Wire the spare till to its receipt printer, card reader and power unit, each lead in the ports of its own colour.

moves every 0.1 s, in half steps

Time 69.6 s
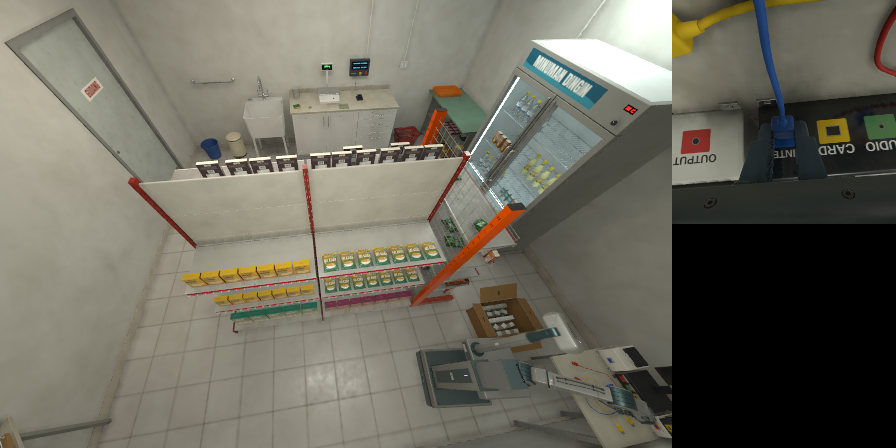C554 R981940216575566509488500599017e867852233

R504498501
R509498501
R511498501
R513498500
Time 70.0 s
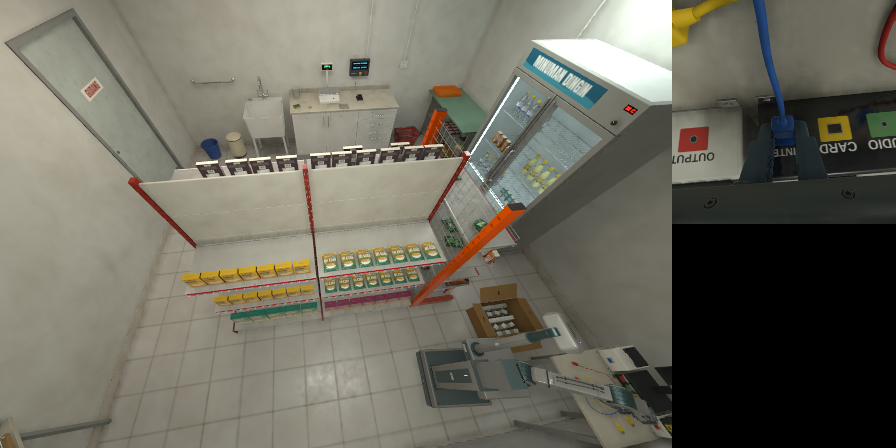C554 R983940216575566509488500599017e868853234

R513498502
R515498501
R517498501
R521498502
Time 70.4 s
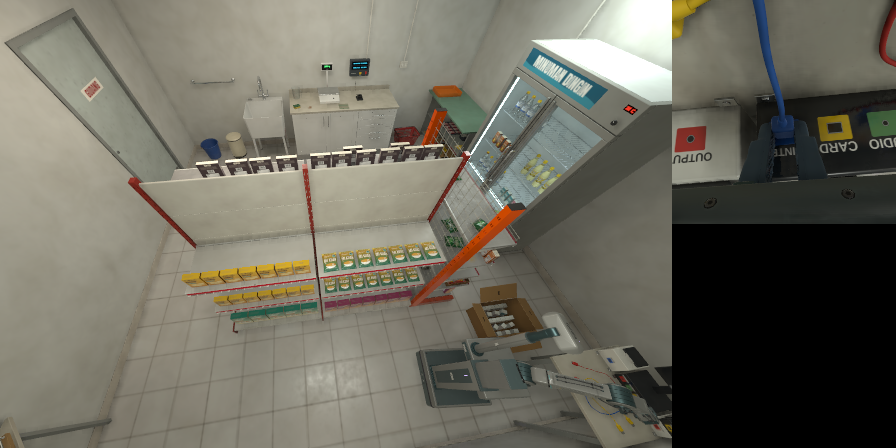C554 R984940216574566510487500599017e869854236

R523498501
R525498500
R525498500
R530498501
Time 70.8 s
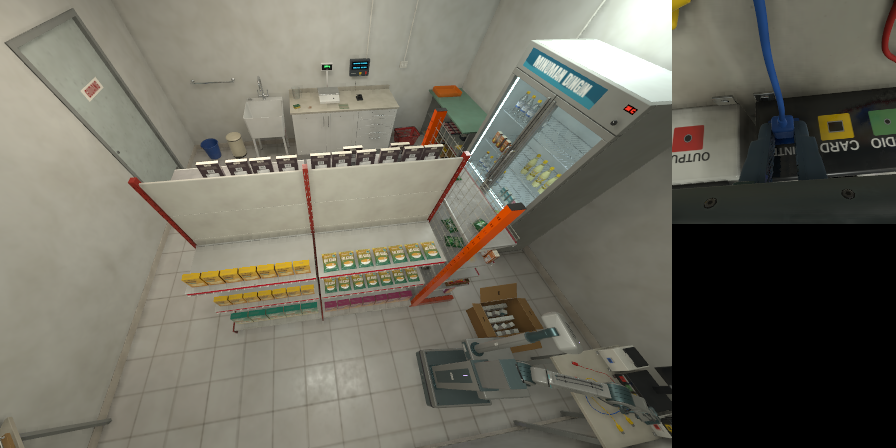C554 R985940217574567510487500599017e870856237

R504502499500500500500
R504502499499500498500
hold
hold
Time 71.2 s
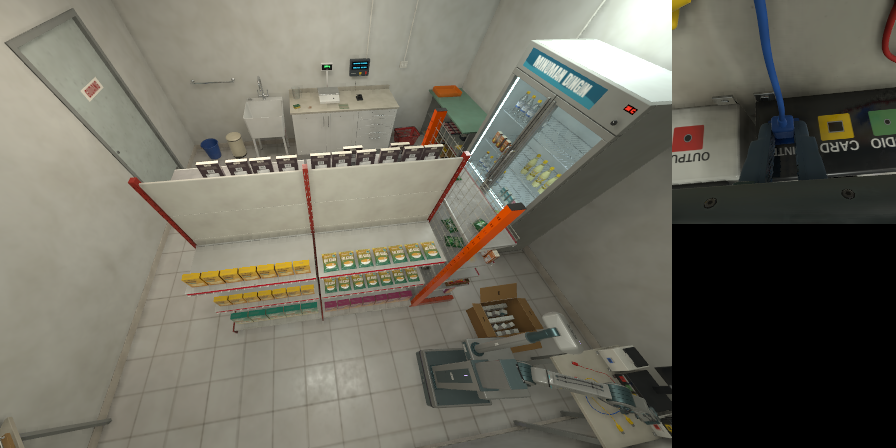C554 R985940217574567510487500599017e870855236

hold
hold
R506498500501502497500
hold
hold
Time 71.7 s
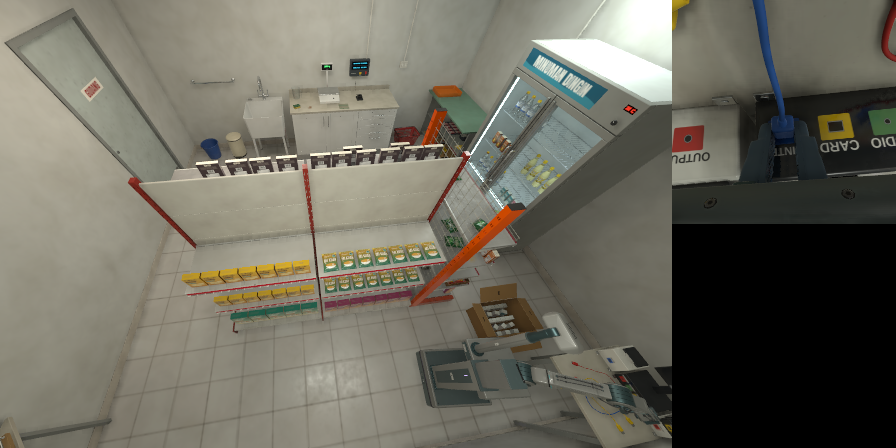C554 R985940217574566510488499599017e870855236

R500498500
R497498499
R496498499499500498500
hold
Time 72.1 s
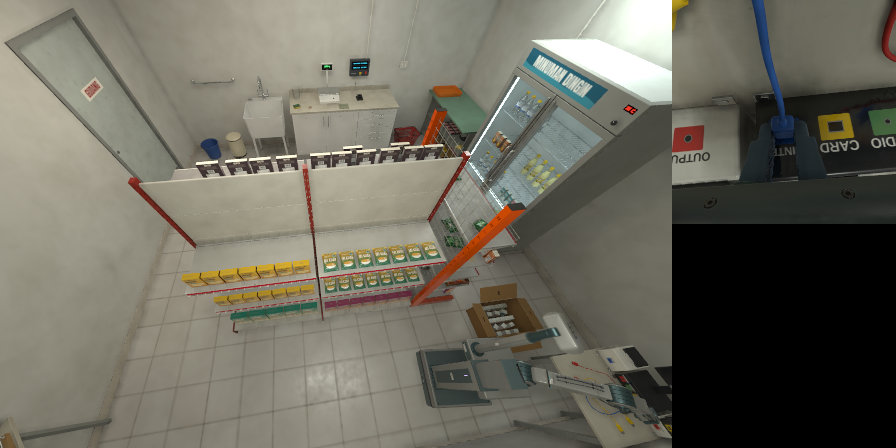C554 R985940217575566509488500599017e869855235

hold
R498498501
hold
hold
hold
R500500500
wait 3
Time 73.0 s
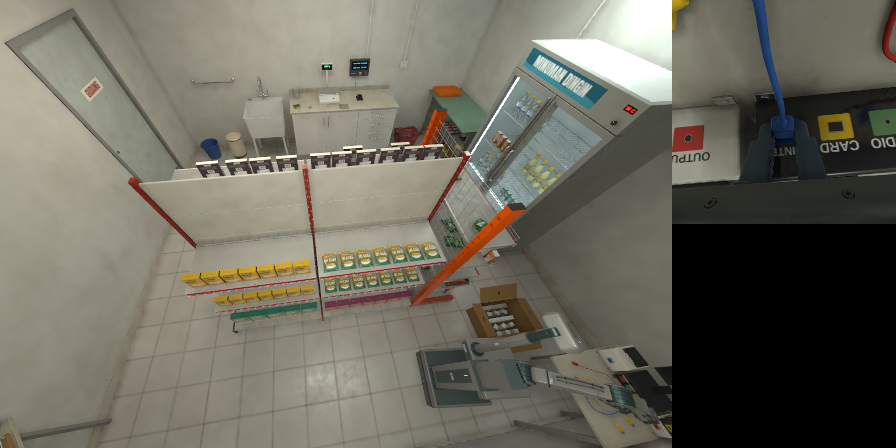C554 R985940217575566509488500599017e869855235

R500500500500500500517
hold
hold
hold
R498498501
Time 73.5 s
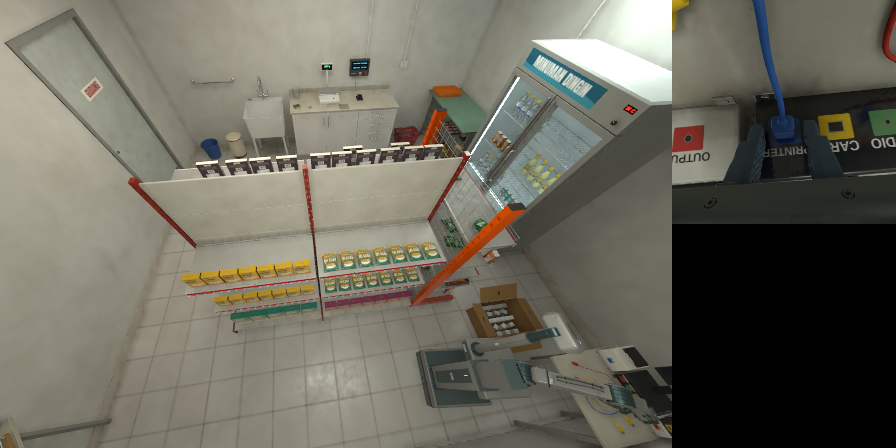C554 R985940216575566509488500599034e869855235

R490486501
R479468500
R461448508
R443442525499498503500
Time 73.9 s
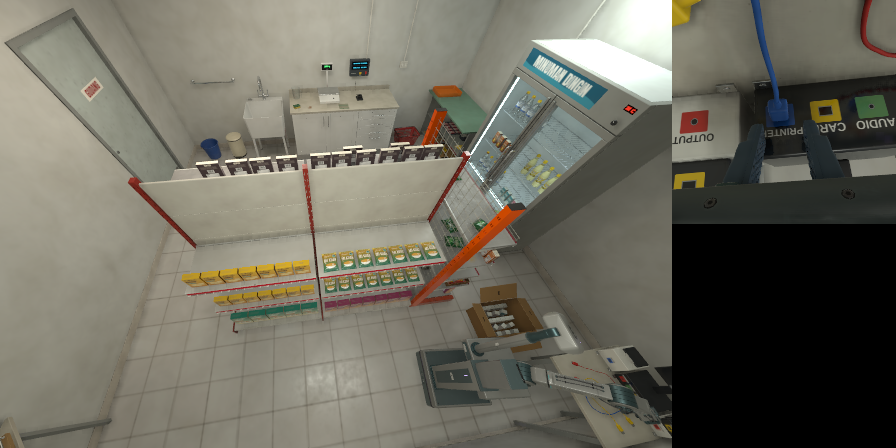C554 R980933218575566509488500599034e866849236

R424446545499494504500
R415460561500490506500
R409482571498490507500
R411502575499490509500
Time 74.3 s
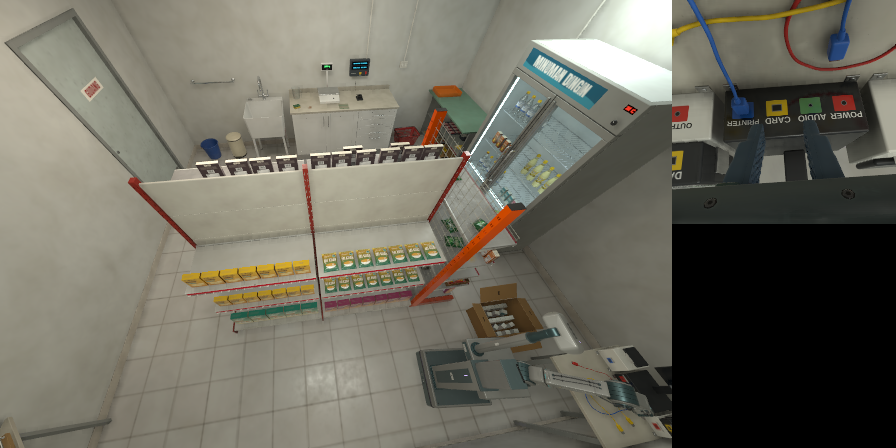C554 R963926230572569513482500598034e853834239

R425522573499490509500
R446536559500492506500e484486501
R470544539
R488544523
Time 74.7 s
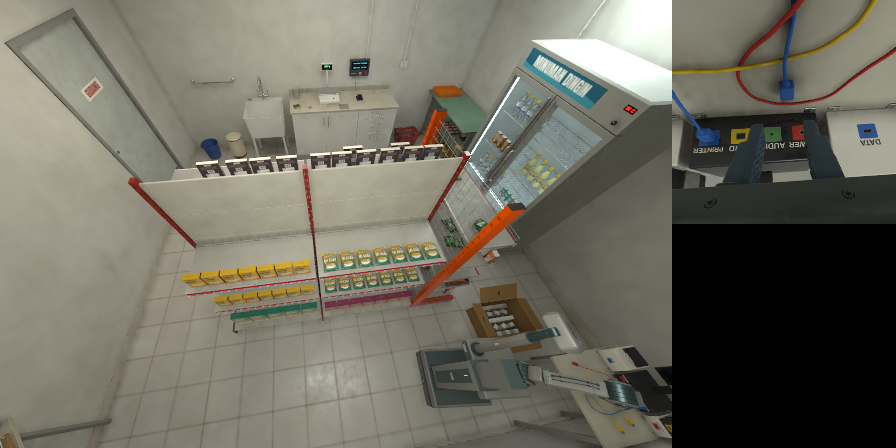C554 R953932240568571515478500598034e848830239

R499532511500498500500
hold
R501502502
hold
hold
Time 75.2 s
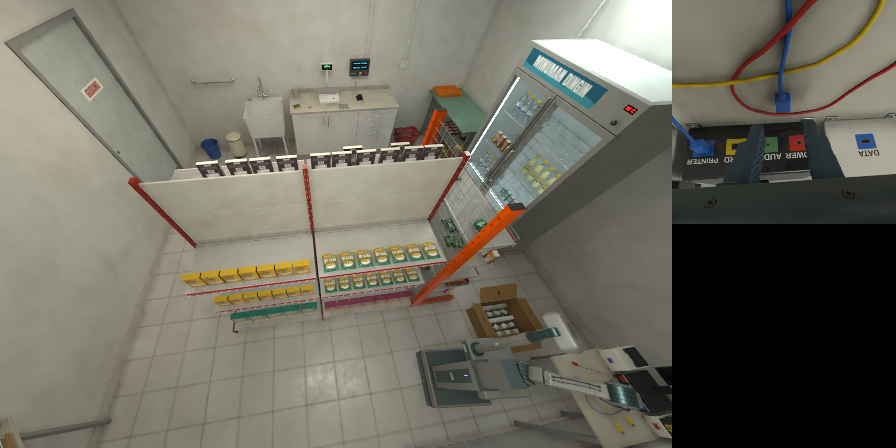C554 R953936241568571516477500597034e850832238

R518512505500502500500
R534524508500504500500
R543536509
R538534507500504500500
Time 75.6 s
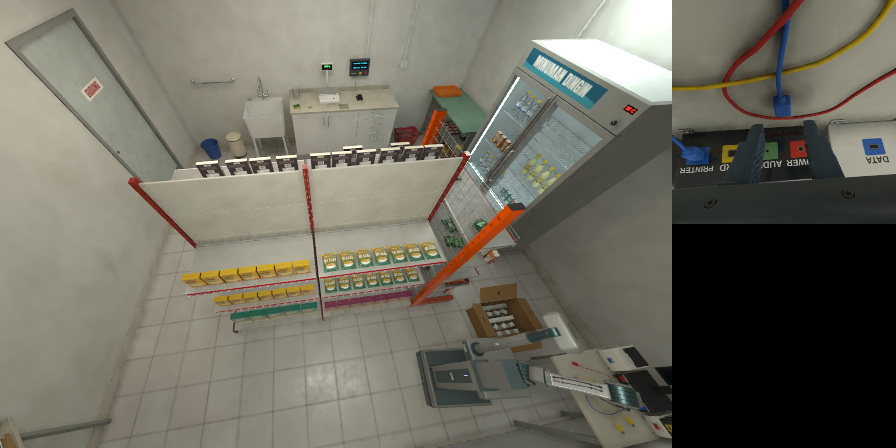C554 R958940242568572515479500598034e855836238

R529530505
R523528505500502500500
R515524501
R511518503
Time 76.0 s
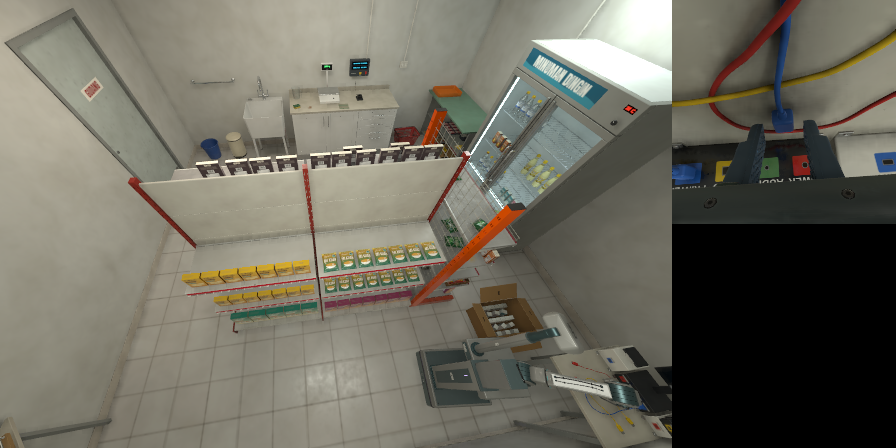C554 R963946243568572514480500598034e860841239

R504510501
hold
R500500500
R500500500500502500466
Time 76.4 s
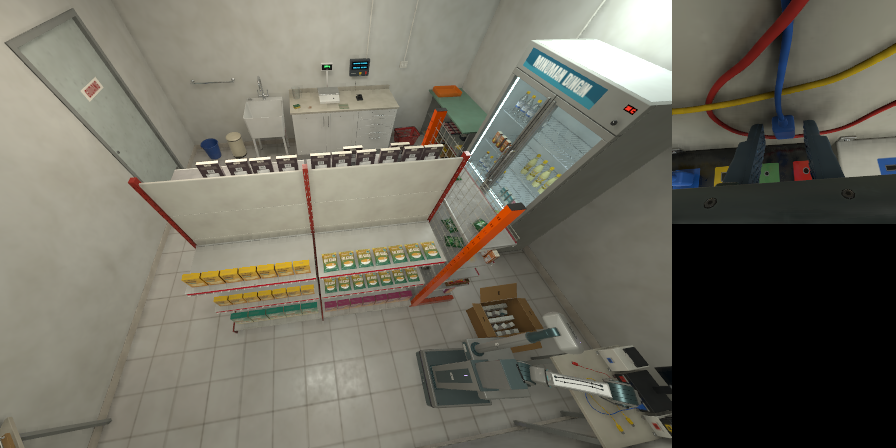C554 R964947243568572514480500598034e861842239

hold
hold
hold
hold
hold
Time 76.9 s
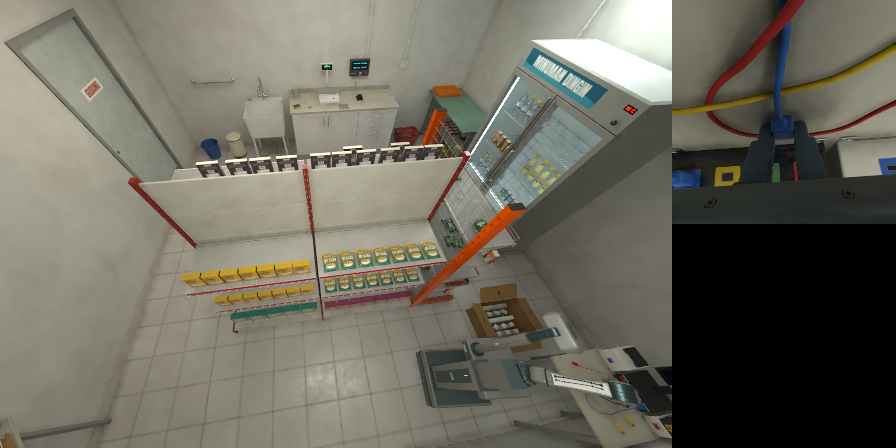C554 R964947243568572513481500598017e861842240

R498472507
R495446516e472470503
R489424545
R484428574499502498500
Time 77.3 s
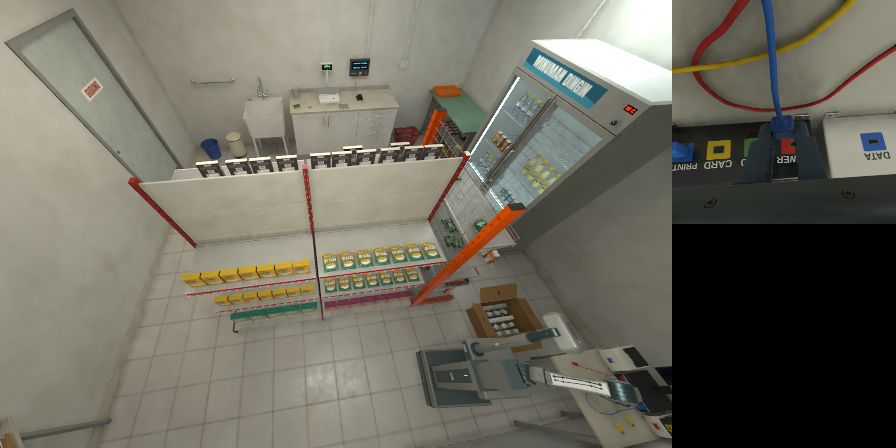C554 R963937249569571513481500598017e857837241

R487450590499506498500e475460579
R489478583501506497500e489476604
R495496582501506497500e498488612
R502508579501506496500e505502608
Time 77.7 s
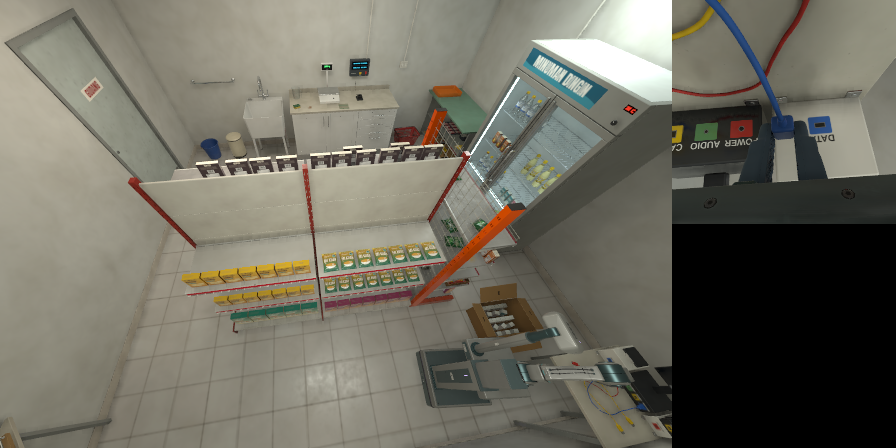C554 R961932266571570511485500599017e854832259

R514524577499506496500e517520606
R525540564e528536588
R529542539e532538555
R521528514e524528524
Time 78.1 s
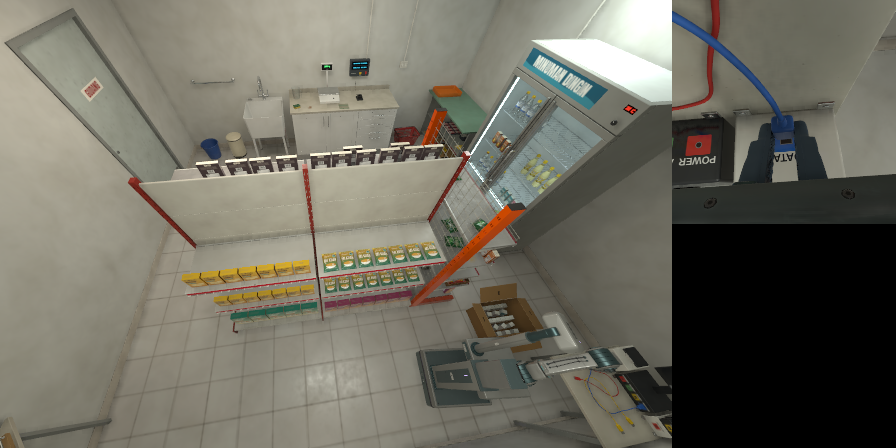C554 R965939277572569509487501599017e858837276

R511514503e513514508
Re503504501
hold
hold
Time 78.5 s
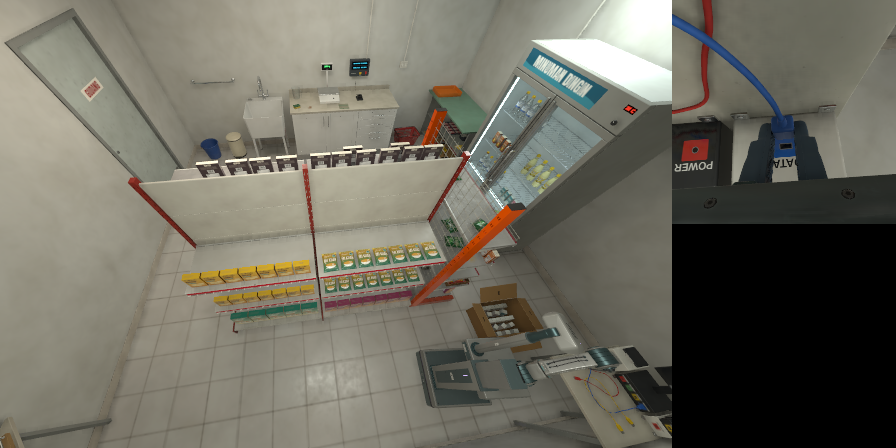C554 R966940278572569509487501599017e860839277

R511496501
R523494501502502499500
R528494503
R526496502
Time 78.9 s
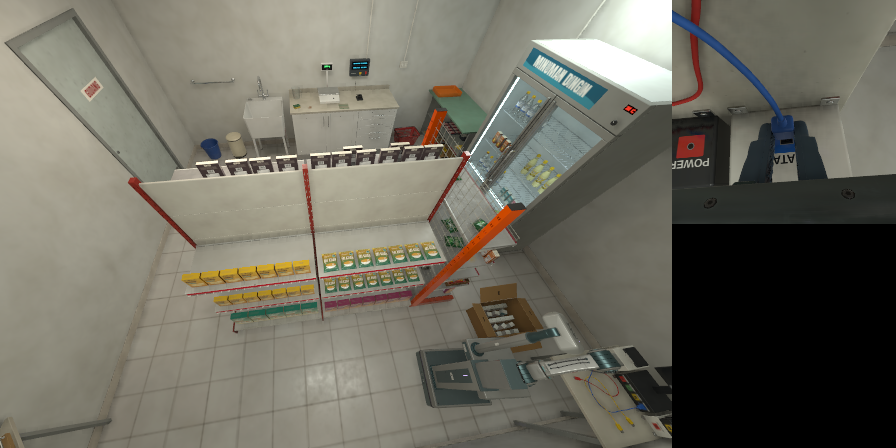C554 R970939278572569509488500599017e861840274

R520496504
R517498501
hold
R504498501
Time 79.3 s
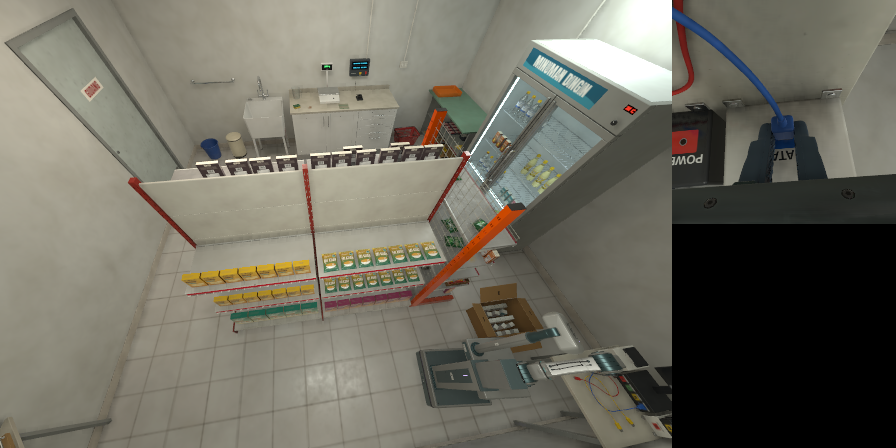C554 R973939278572569509488500599017e863841271

hold
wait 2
R500500500
R503502501
R506502500
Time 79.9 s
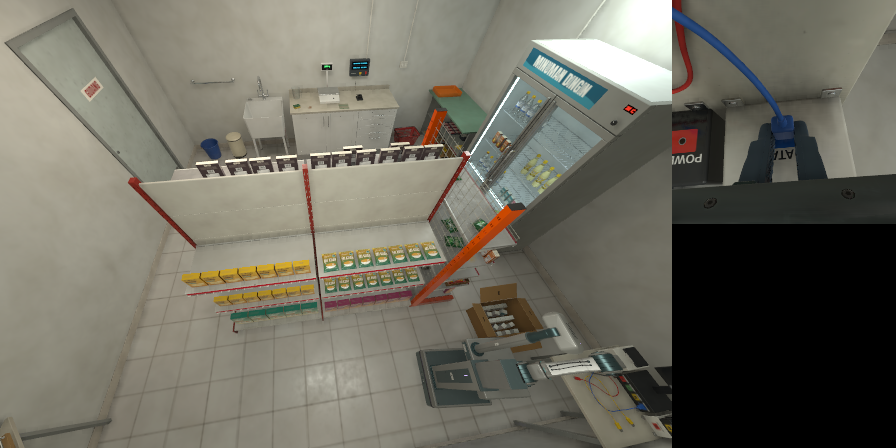C554 R973939279572569509488500599017e863841271

R509500501
R511498501
R513498502
R513500502
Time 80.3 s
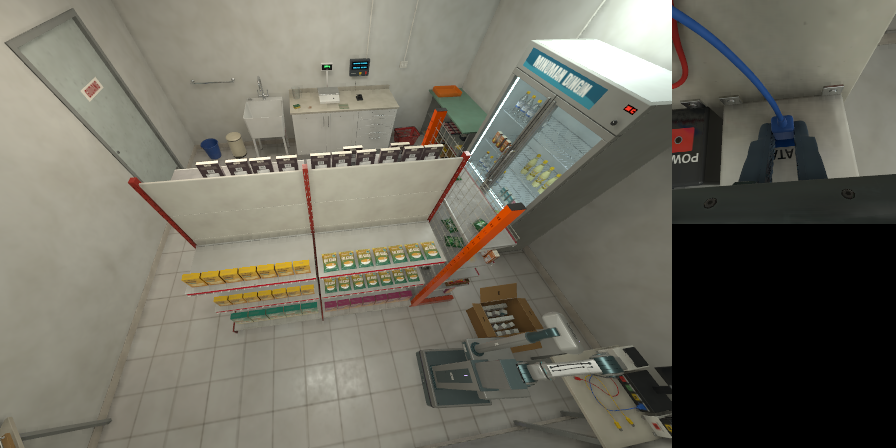C554 R975939279572569509488500599017e864843269

R515500501
R520500502
R522500503
R526500502
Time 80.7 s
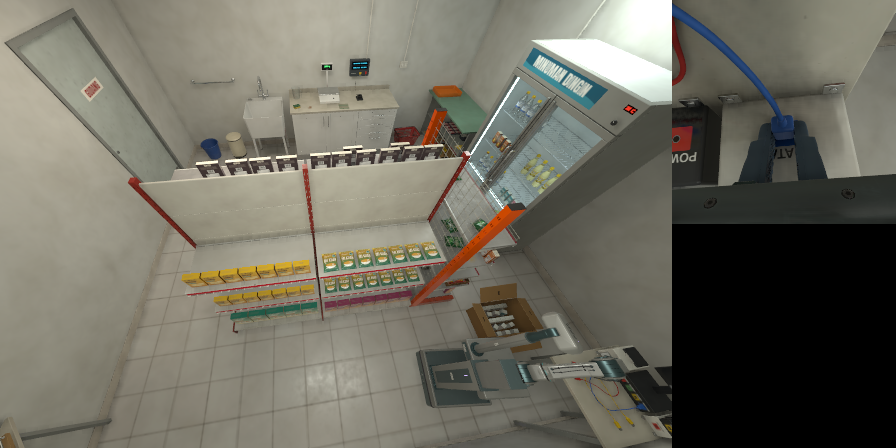C554 R976939279571570509488500599017e865844266

R528500503
R527500504
R531500505
R504502501500500500500
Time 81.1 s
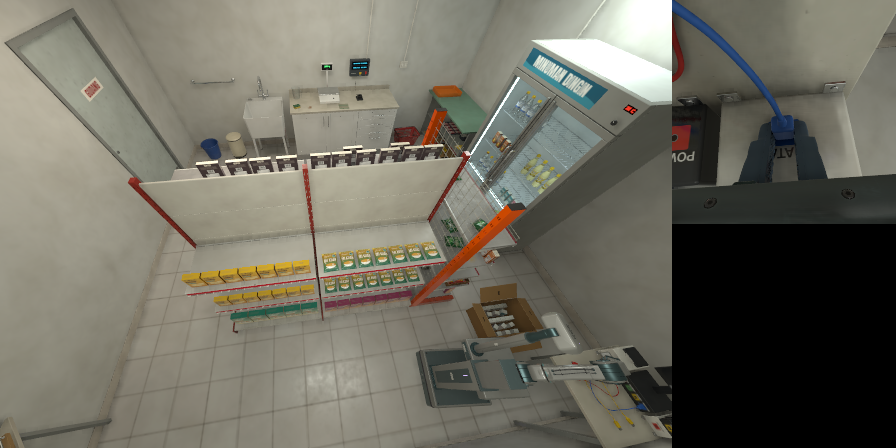C554 R977939279570570509488500599017e867845262

R504502501501500497500
hold
hold
hold
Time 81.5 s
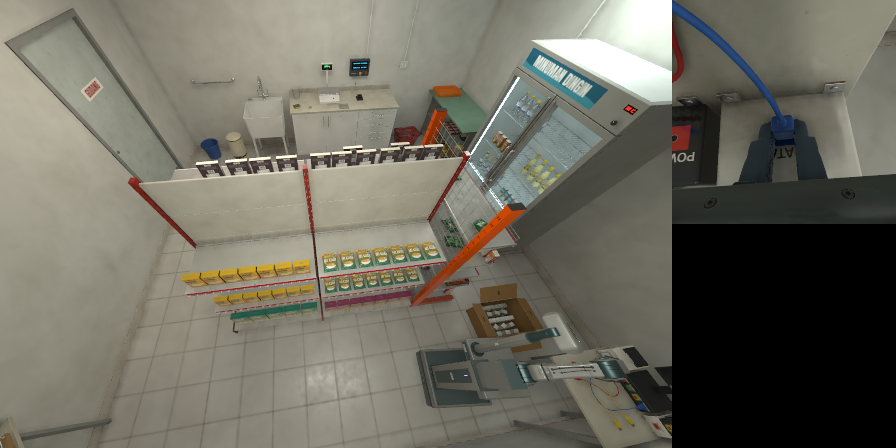C554 R977939279571570509488500599017e866844265

hold
R505500503
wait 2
R501500502
R498500501
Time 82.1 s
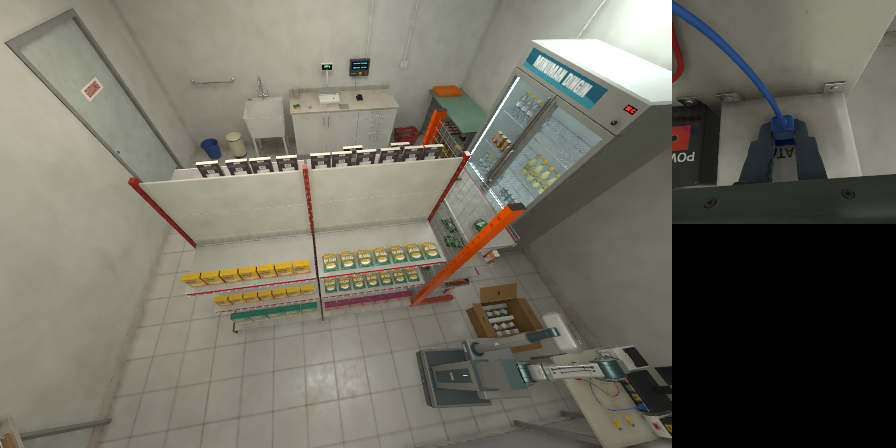C554 R977939279571570509488500599017e866844265

R496500499
hold
hold
hold
R500498500500500500500
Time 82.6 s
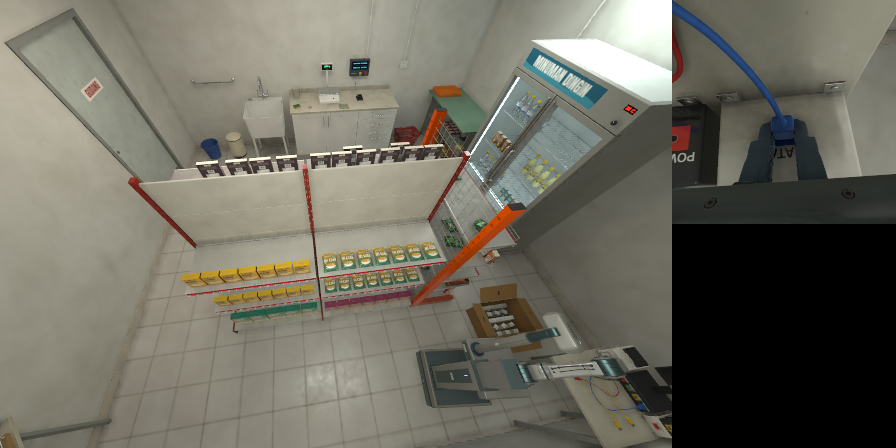C554 R977939279572569509488500599017e865843266

hold
hold
hold
R500500500500500500517
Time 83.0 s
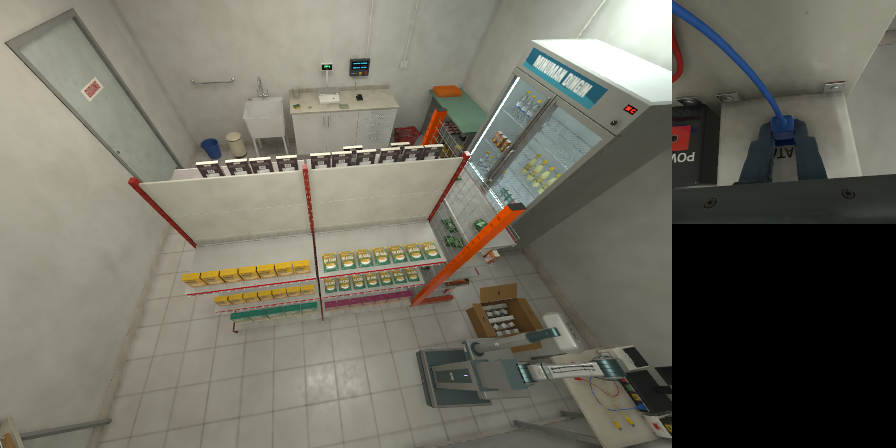C554 R977939279571569509488500599017e865844266

hold
hold
R499500498
R497498499
R489482493
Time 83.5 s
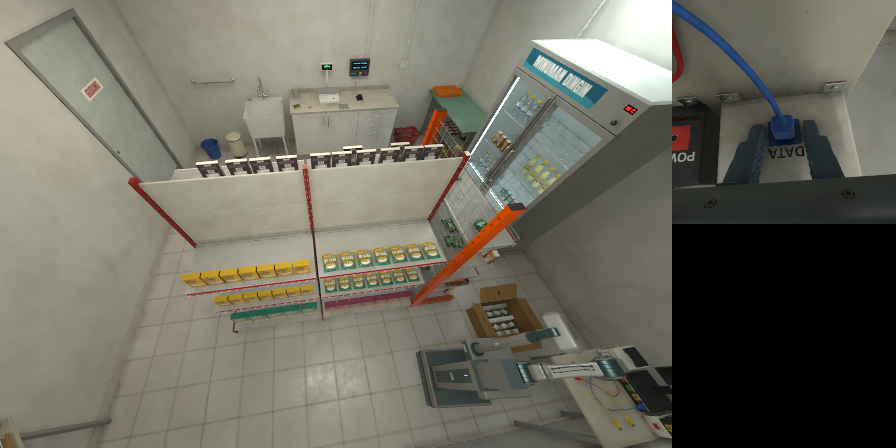C554 R977939279571569509488500599034e865843266

R480464483499504503500
R473456462499514511500e474472424
R472458444498524521500e478482406
R471468429500534532500
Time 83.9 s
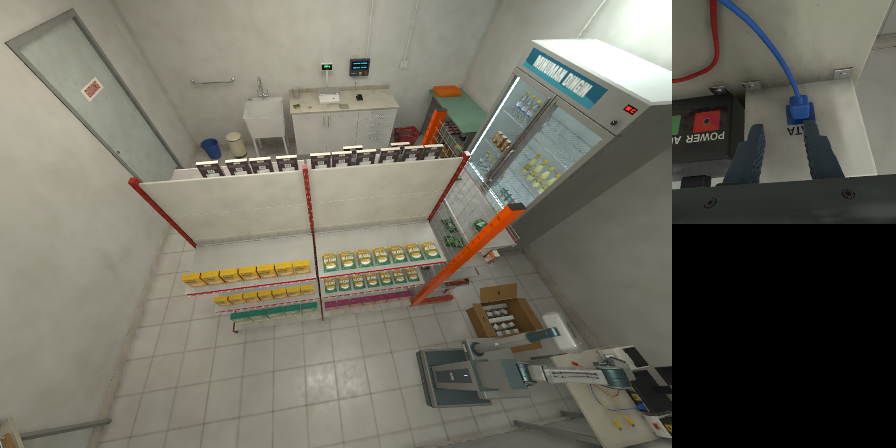C554 R972932272567574503497500600034e861839254

R470474428501540535500
R472484425505546536500
R472490421507550534500
R475494416507554527500
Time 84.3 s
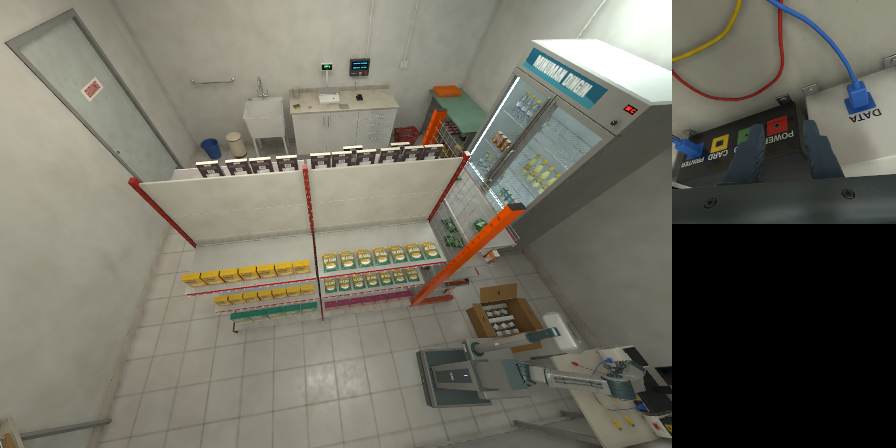C554 R966928257546588488527499596034e861840245

R477496415506558517500
R480500412502560506500e502502508
R483500409497558497500e499496515
R486502410490556489500
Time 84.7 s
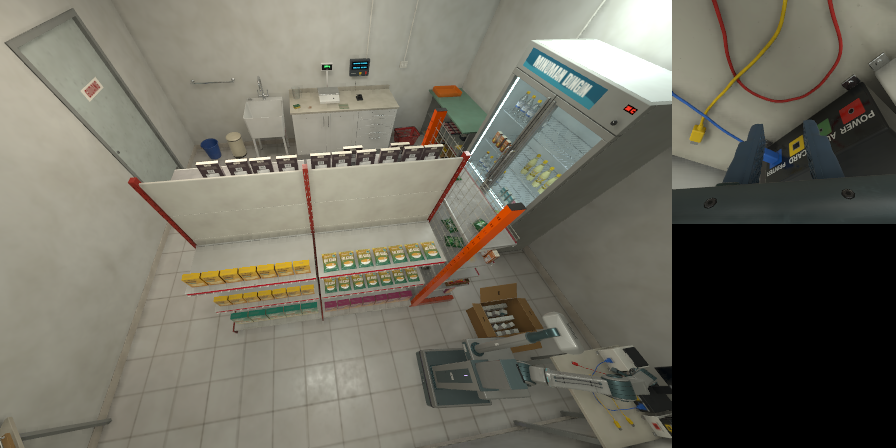C554 R962927240532591474563500578034e861841246

R488504411482554483500
R487510414475552481500
R488514416470548480500
R488518418469542483500
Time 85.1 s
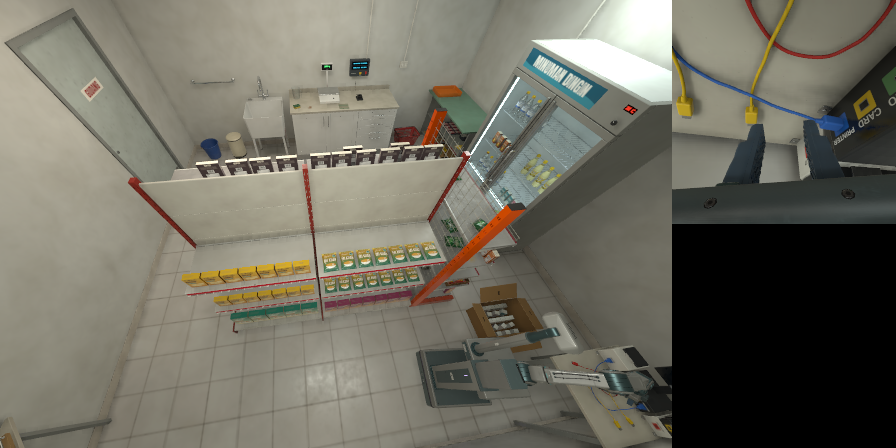C554 R959929222530581450586500551034e863841252

R492524423472536486500
R495528439478526490500
R497534457488514495500
R498528475
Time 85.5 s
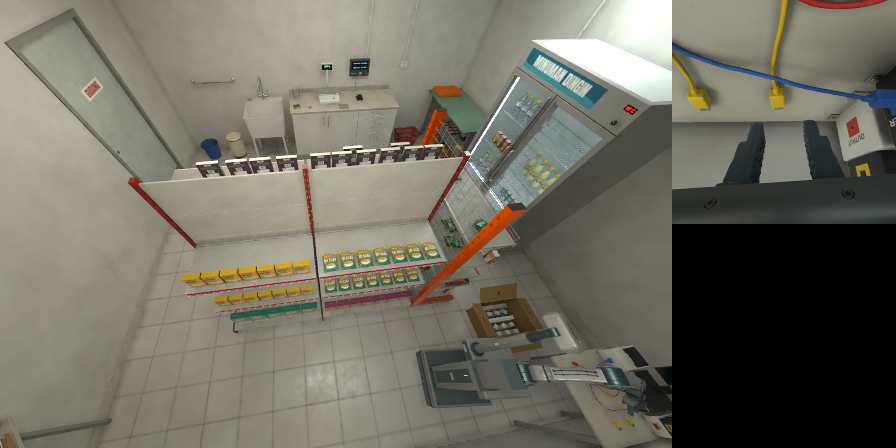C554 R958934210524570433594500534034e868847256

hold
hold
R501500502
hold
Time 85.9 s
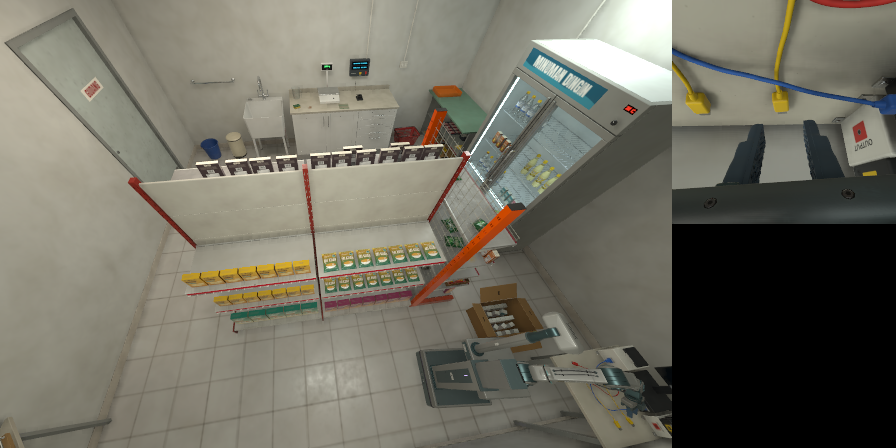C554 R958936208524570433594500534034e869848256

R501504496
R506518479
R509532463e520528491
R512542458500502500500e522534491
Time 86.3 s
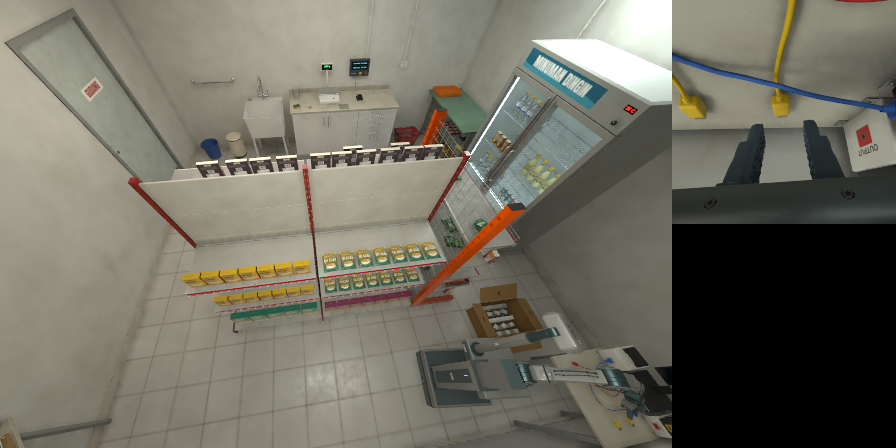C554 R959939204524570433594500533034e871851254

R509538470e518530490
R506532479
R504526486
R502516493
